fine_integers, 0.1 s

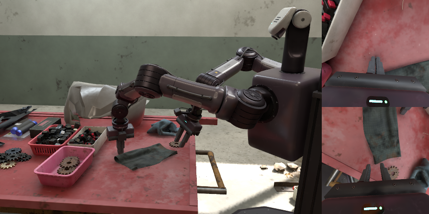R 421 169 63, 31 23 -92, 95 -11 29, 28. L 598 359 13, 13 -5 -99, -33 -95 0, 2. Camera -409 958 587, 73 -61 -30, -64 -77 0
42055,16855,6308,22300,20626,6150,2775,59780,35905,1330,30682,-5144,2192,234

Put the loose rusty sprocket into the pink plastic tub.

42068,16856,6309,22300,20626,6149,2775,59647,35905,1212,31088,-2726,2202,0
